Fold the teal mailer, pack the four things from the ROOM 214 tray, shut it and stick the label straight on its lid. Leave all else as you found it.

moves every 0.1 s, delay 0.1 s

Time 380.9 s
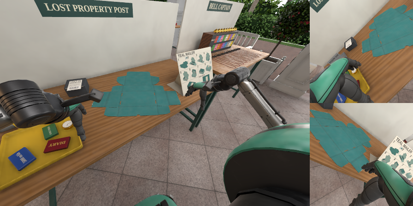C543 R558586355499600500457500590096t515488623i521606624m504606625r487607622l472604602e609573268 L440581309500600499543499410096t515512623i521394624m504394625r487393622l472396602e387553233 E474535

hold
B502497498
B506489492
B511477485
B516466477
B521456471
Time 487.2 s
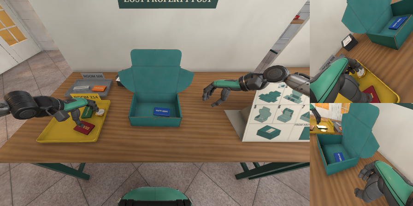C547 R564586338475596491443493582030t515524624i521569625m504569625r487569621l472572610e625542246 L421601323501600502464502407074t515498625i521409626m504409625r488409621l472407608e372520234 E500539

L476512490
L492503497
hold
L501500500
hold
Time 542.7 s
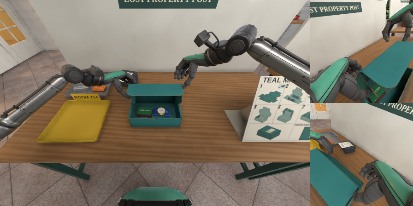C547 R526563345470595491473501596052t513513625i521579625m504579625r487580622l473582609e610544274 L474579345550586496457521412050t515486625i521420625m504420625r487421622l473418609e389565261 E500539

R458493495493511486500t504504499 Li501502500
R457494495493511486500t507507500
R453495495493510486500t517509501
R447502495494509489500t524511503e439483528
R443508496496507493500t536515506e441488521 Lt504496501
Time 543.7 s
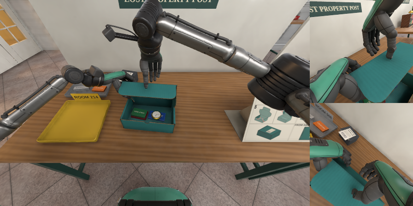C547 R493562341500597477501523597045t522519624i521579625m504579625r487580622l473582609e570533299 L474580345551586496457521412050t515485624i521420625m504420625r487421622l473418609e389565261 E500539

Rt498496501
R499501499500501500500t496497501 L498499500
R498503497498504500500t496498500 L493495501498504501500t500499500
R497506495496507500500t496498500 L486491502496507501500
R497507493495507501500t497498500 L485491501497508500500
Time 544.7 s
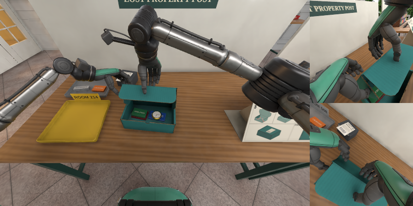C547 R491566337496596471511529595051t514514624i521579625m504579625r487580622l473582609e568535299 L468577344549586487447518417049t515485624i521421625m504420625r487421622l473418609e388563261 E500539

R499504491504500500500t500500501 L500505495503500499500
R499504493504500500500t500501500 L500505496502500500500
R499502495t500501500
L500501499
Ri499499500m501498500
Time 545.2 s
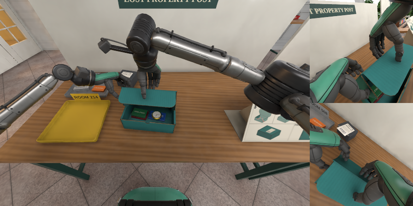C547 R491568333497597478512522597052t514514625i521580625m504581625r487580622l473582609e570536298 L468579342549587491447521418050t515486624i521421625m504420625r487421622l473418609e386563258 E500539

hold
R500501499501500500500 L499499500t500503500i500497500m500497500r500497500l500497500
R498501499505500499500t501500499i500498500m500497500 L495497502t500507500i500494500m500494500r500494500l500494500
R497502499508500499500t501501499 L489495504t500506500
R497502499507500499500i500499500 L483493506t500503500
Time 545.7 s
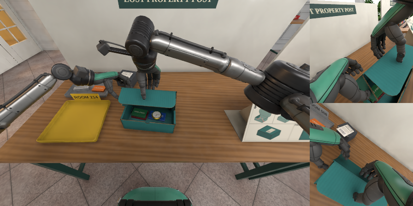C547 R490568333498598482512518598051t514513624i521579625m504579625r487580622l473582609e570536298 L466579343549586491448521418059t515490624i521416625m504416625r487416622l472413609e386563258 E500539

R499502499504500500500 L482495509500501500500
R500502499502500500500i500501500 L491507521498506503500
R500502499502500500500t502501501 L503521531495512507500
R500502500 L511531535494516509500
R500502500502500500500m500500501 L512535532494516509500
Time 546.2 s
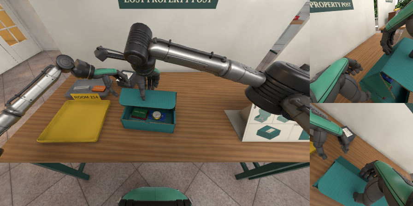C547 R490569333498599489512511599050t514514624i521579625m504578625r487580622l473582609e571536298 L462583353543589481437514424062t515492624i521415625m504415625r487415622l473412609e392564266 E500539

R499502498503500499500m500501500 L510537526495515508500
R499503497504500499500t502502500 L508537519496513508500
R499504497505500500500 L508535507497508505500
R500506497507500500500e503499499 L508530496499502502500
R499509496510500499500e502499500 L506519491
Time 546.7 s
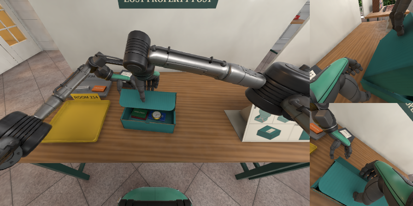C547 R490570332499600496512505599050t515515624i521580625m504579625r487580622l473582609e571537298 L466602361526590466421500439062t515492624i521415625m504415625r487415622l473412609e411563284 E500539

R499511495512500498500 L505506491
R499514495511500499500 L503500495
R500516497511500499500
R500518498510500499500 Li501501500
R500519498509500499500 Li502501500
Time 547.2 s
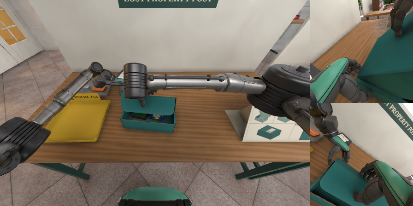C547 R490577331502599515512485598050t515514624i521580625m504579625r487580622l473582609e572538298 L468604358526591467421500438063t515492624i520414625m504415625r487415622l473412609e410566282 E500539

R499519497509500499500
R499519495510500499500t501502500 Li502502500
R499518494512500499500
R499517492514500498500e491504501
R499515493514500498500t501504500
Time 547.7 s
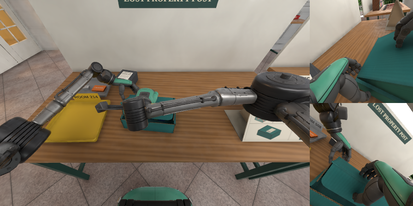C547 R490586329504594533511467594052t515512624i521580625m504579625r487580622l473582609e570542298 L468604358526591467422500438062t515492624i521414625m504415625r487415622l473412609e410566282 E500539

R499514494513500499500 L500500500
R500514494511500499500t501505500 L496500505
R500511495510500499500 L489497511i501503500
R500507498507500499500t501505500 L476483513503498499500i500502500
Ri501499500 L466471510507495499500i499499500e478489492
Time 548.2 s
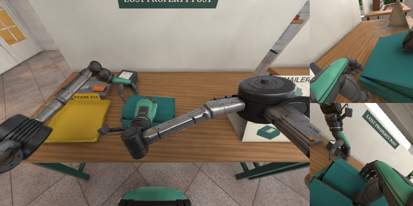C547 R489592326506586551510449585051t515514624i521580625m504580625r487580622l473582609e566545298 L465604362527591467421501438061t515492624i522416625m504415625r487415622l473412609e411565283 E500539

L462473503512492498500e466495478
L464482496514490497500
Ri500498500 L468491492515489496500
L471495492516489496500
L473497492516489496500
